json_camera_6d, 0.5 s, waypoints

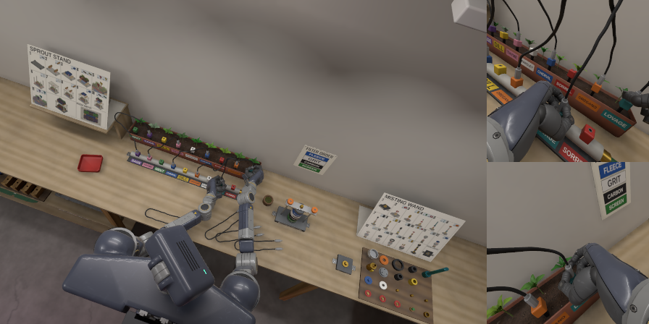R 42 27 1584, -36 -49 80, 92 -32 21, 0, tips 23 37 102, 19 57 108, 6 45 63, -10 43 56, -22 42 51. L -101 109 1586, 63 -14 76, 49 84 -25, 0, tips 20 -45 99, 19 -51 109, 7 -46 62, -10 -43 56, -22 -42 51. Base. Camera 1471, 15 -51 -85
{"right": {"position": [0.042, 0.027, 1.584], "rotation": [-0.153, -0.808, -0.568, 0.922, -0.324, 0.212], "gripper": 0.000, "thumb": [0.023, 0.037, 0.102], "index": [0.019, 0.057, 0.108], "middle": [0.006, 0.045, 0.063], "ring": [-0.010, 0.043, 0.056], "little": [-0.022, 0.042, 0.051]}, "left": {"position": [-0.101, 0.109, 1.586], "rotation": [0.599, -0.529, -0.601, 0.488, 0.836, -0.250], "gripper": 0.000, "thumb": [0.020, -0.045, 0.099], "index": [0.019, -0.051, 0.109], "middle": [0.007, -0.046, 0.062], "ring": [-0.010, -0.043, 0.056], "little": [-0.022, -0.042, 0.051]}, "base": [0.000, 0.000, 0.000]}

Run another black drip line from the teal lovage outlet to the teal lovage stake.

{"right": {"position": [0.039, 0.040, 1.602], "rotation": [-0.147, -0.818, -0.556, 0.922, -0.317, 0.221], "gripper": 0.000, "thumb": [0.021, 0.063, 0.088], "index": [0.025, 0.028, 0.086], "middle": [0.006, 0.045, 0.063], "ring": [-0.010, 0.042, 0.057], "little": [-0.021, 0.041, 0.052]}, "left": {"position": [-0.111, 0.112, 1.594], "rotation": [0.587, -0.548, -0.596, 0.502, 0.824, -0.263], "gripper": 0.000, "thumb": [0.020, -0.058, 0.094], "index": [0.024, -0.031, 0.090], "middle": [0.007, -0.045, 0.063], "ring": [-0.011, -0.044, 0.055], "little": [-0.022, -0.042, 0.051]}, "base": [0.000, 0.000, 0.001]}
